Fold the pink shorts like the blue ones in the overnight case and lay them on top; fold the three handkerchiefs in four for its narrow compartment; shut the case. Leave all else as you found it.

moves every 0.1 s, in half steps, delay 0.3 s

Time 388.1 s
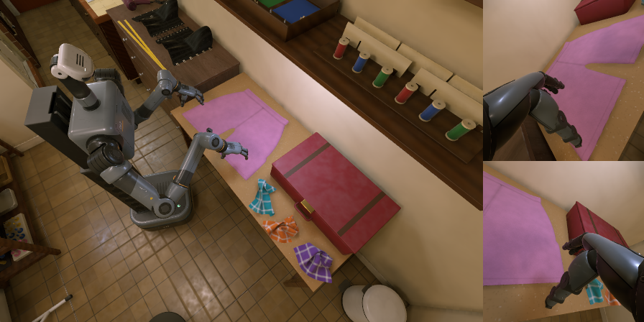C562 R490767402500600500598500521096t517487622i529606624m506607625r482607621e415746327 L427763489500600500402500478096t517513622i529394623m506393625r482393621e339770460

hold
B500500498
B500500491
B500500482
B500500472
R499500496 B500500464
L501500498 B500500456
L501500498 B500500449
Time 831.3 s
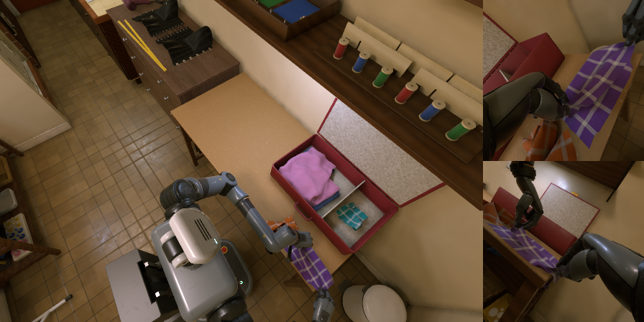C562 R588797245527578557543438565000t517541624i524550625m506545623r486543556e493745168 L573792294500600500401500489000t517460624i525442623m506451625r486457556e481749355

R491508495
hold
L500500500
hold
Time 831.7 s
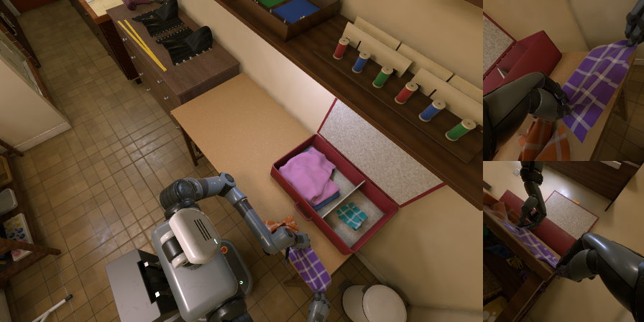C562 R585799243533574559536433565000t517541624i524550625m506545623r486543556e487749172 L570794293500600500401500489000t517460624i525442623m506451625r486457556e480751355

hold
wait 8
R506486502495502511500 L498490499501500504500
R511472505491504522500 L499478498500502506500
R512464508490504526500 L499474496500502506500
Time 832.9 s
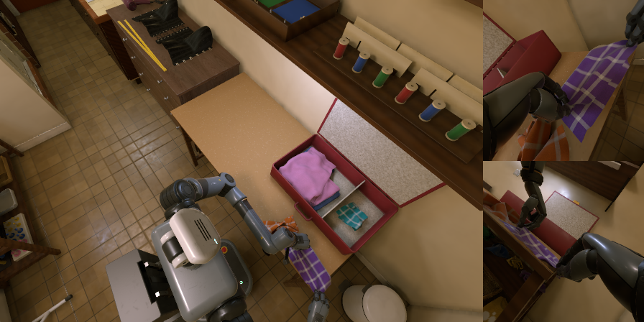C562 R585799243532574559536433565000t517541624i524550625m506545623r486543556e487750173 L570794293500600500401500489000t517460624i525442623m506451625r486457556e480751354

R515464506490504526500 L499474498500500506500
R515464506490504526500 L499474498498500506500
R512466508490504526500 L499474498498500506500e514488502
R512468508490504526500 L499474498500500506500
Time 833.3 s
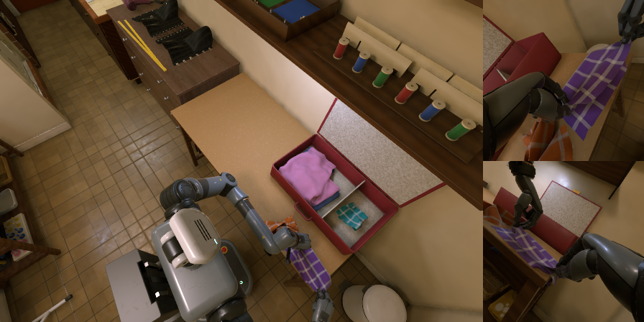C562 R587794244522582553548444567000t517541624i524550625m506545624r486543556e492742166 L570790292496600500401496490000t517460624i525442623m506451625r486457556e481750354

R513466506491504524500 L499474498500500506500
R506466500491502522500 L494474492500500506500
R499466496492500519500 L486472490500500506500
R496464493493498517500 L483470487498500506500
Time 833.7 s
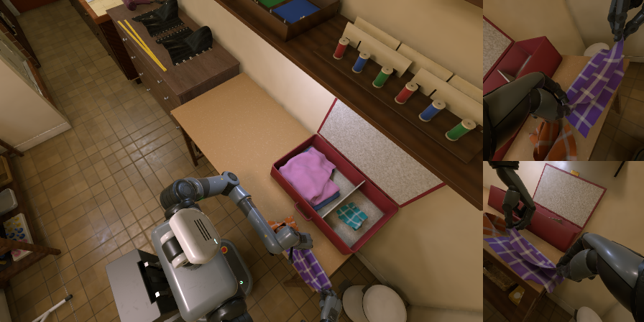C562 R589787245506589546560460569000t517541624i524551625m506545623r486543556e507726157 L569784291492600499401492490000t517460624i525442623m506451625r486457556e484747355

R493464494495498517500 L484470485498500506500
R495466494495498517500 L486470485500500506500
R498468493495498517500 L487470488500500506500
R496468493494498519500 L485472487500500508500
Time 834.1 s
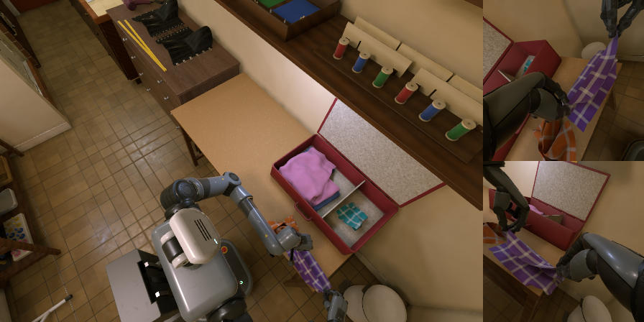C562 R589779244493591541565473571000t517542624i524551625m506545624r486543556e517709154 L566778289487599499401487490000t517460624i525442623m506451625r486457556e486747354

R496466493492498519500 L484472485500500508500
R495466494492498519500 L484470485500500506500
R495466494495498517500e508472507 L485470487500500506500e514490496
R495466494495498517500e503488503 L485470487500500506500e520480504
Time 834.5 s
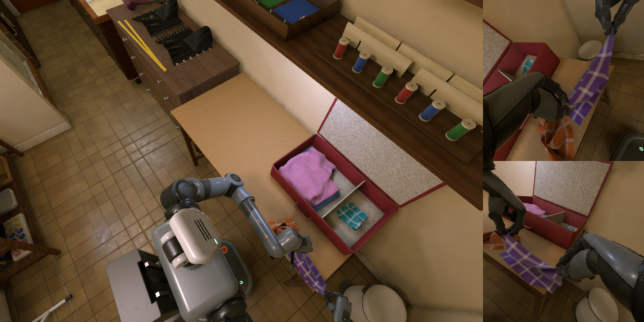C562 R588772242480591537567486573000t517542624i524551625m506545624r486543556e522695155 L562772286482598498402482490000t517460624i525442623m506451625r486457556e488746352

R496466493492498519500e503492503 L485470487500500506500e523472507
R496466493492498519500e505494504 L485472487498500508500e520476504
R496468493493498517500m500488492e504498501 L485474487498500508500e518478501
R492480491494496513500m500490493e502502501 L483482487500500506500e516480503
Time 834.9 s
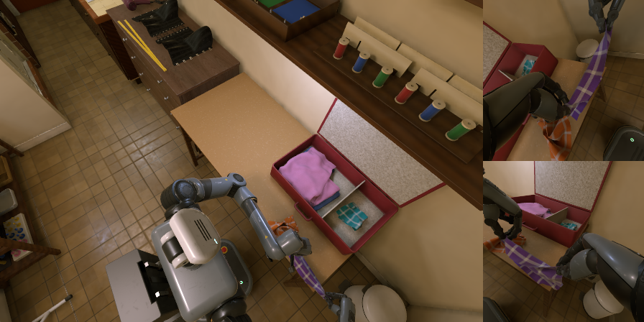C562 R586764241467589532567498574000t518542624i524552625m506543623r486543556e524688156 L559765283478597498403478490000t517460624i525442623m506451625r486457556e492743351

R489490488493496508500e498504499 L483488487500500506500e512482501
R485494487493496508500e497504497 L483492487498500506500e510486501
R484494489493496508500e496504499 L481494486498500506500e510488501
R484494489492496506500e497506497 L481496488500500506500e510488501
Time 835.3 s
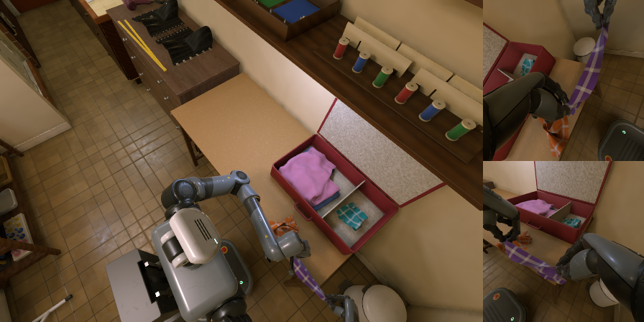C562 R584759239457586527565509575000t518542624i524552625m506542622r486543556e524688157 L555761280473596498404473490000t517460624i525441623m506451625r486457556e496738352

R486494490492496506500e497504497 L481494488500500506500e510486501
R486494490494496507500e498504499 L481494486498500506500e510486501
R486496490494496507500e499506498 L483496487498500506500e510486501
R492510493e501512498 L490508493e507484506
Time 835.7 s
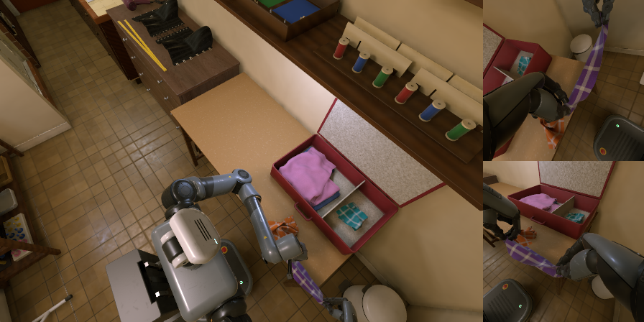C562 R581757236452585521563517576000t518542624i524552625m506542622r486543556e523689156 L551759277469595497406468491000t517459623i525441623m506451625r486457556e498735352

R496524499e506508502 L496524499e500490508
R499528502e511502505 L499530502
R500530500e511500505 L500530500
R500530500500500500500e511500505 L500530500
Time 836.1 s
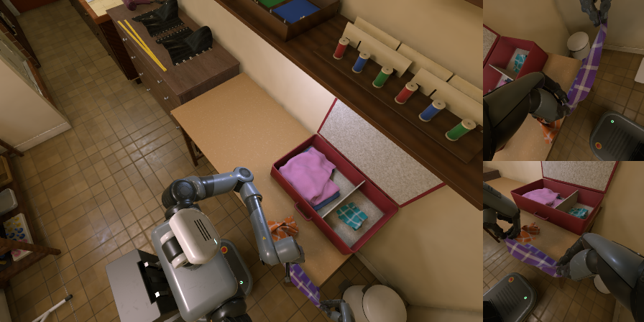C562 R579758234448584517561522576000t518542624i524552625m506542622r486543556e522691156 L547760274466594497407466491000t517459623i525441623m506451625r486457556e500732353

R500526500 L500528500
R500518500 L498518501
hold
L500500500
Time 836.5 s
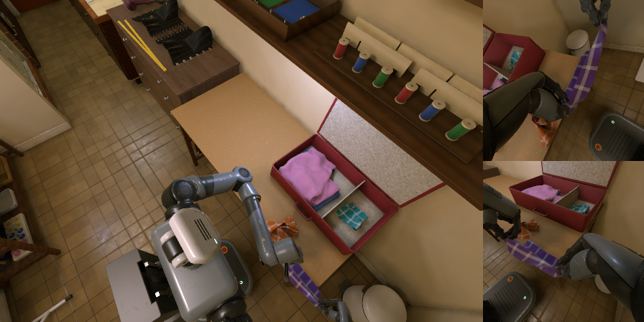C562 R579765234448584517560522577000t518542624i524552625m506542622r486543556e524691156 L548767274466594497407465491000t517459623i525441623m506451625r486457556e498733354

hold
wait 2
R495488496497498503500 L495488496499500502500
R492476493496498505500 L492476493500500506500
R490472493496496505500 L490470491500500506500
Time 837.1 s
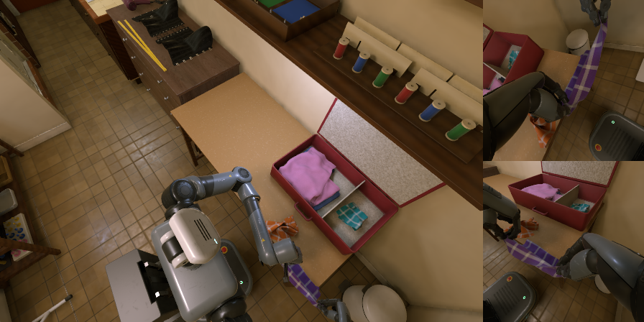C562 R579766234448584517561522576000t518542624i524552625m506542622r486543556e525691157 L548768274466594497407466491000t517459623i525441623m506451625r486457556e498734354

R488472492497496503500 L490472493500498506500e515480498
R488472492496498505500 L492472493500498506500e521464506
R490472493494496505500 L492472493498500506500e522456509
R489474495494496505500e495506496 L492472493498500508500e519458508
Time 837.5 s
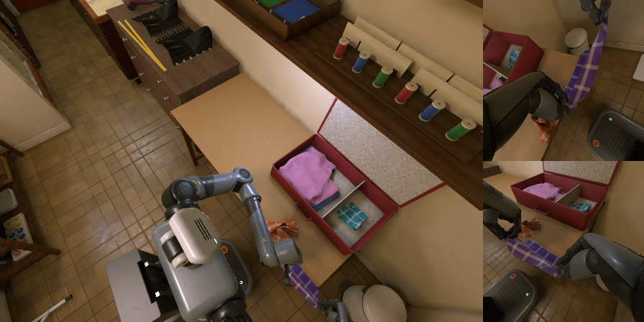C562 R577762233446583514559525577000t518542624i524552625m506542622r486543556e524690156 L546764273463593497408463491000t517459623i525441623m506451625r486457556e499733352

R489474495496496505500e491516495 L492472493500500508500e517458507
R490472493496496505500 L490472493500500506500e518456503
R492476493 L492476493500500506500e515456506
R496498499 L497496497e510462509
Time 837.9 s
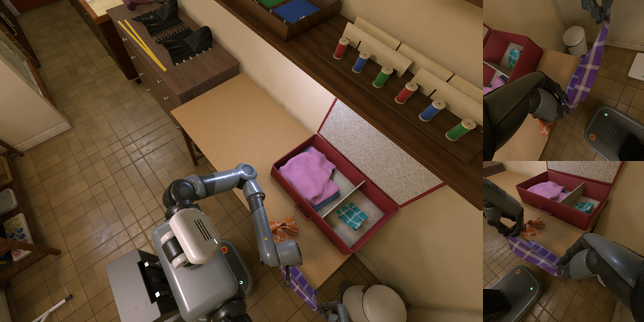C562 R574756231443582510556530577000t518543624i524552625m506542622r486543556e521691155 L544758271458591496410458491000t517459623i525441623m506451625r486457556e503724354

R501518502 L503518503500498500500e502482509
R505528504500500500500 L507530506499498498500
R507530506502502499500 L505532506499500496500
R507530506 L505530506
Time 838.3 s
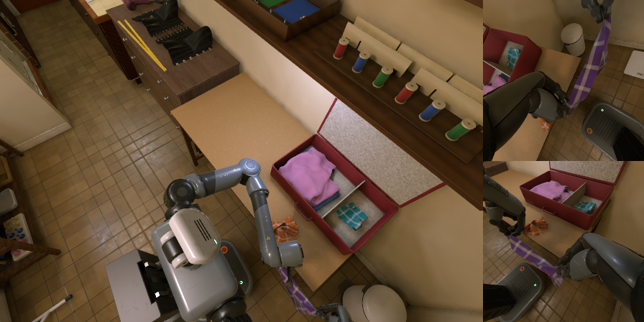C562 R573753230441580508554532578000t518543624i524552625m506542622r486543556e520692154 L542754270455589496411455491000t517459623i525441623m506451625r486457556e507715355

R505528504501502498500 L503528503501500498500
R504516501501500498500 L501516502501500498500
hold
L500500500
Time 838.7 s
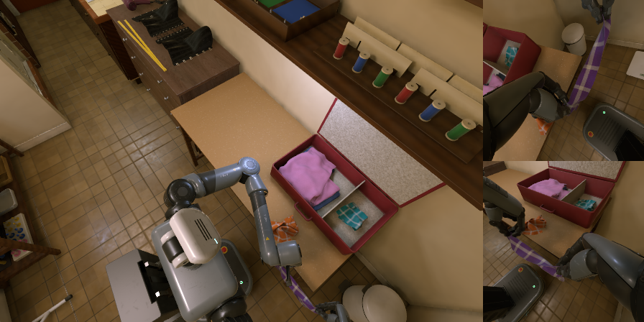C562 R574759231441581509555531578000t518543624i524552625m506542622r486543556e523692155 L543761271457590496410457490000t517459623i525441623m506451625r486457556e505717356

R498500501
hold
hold
hold
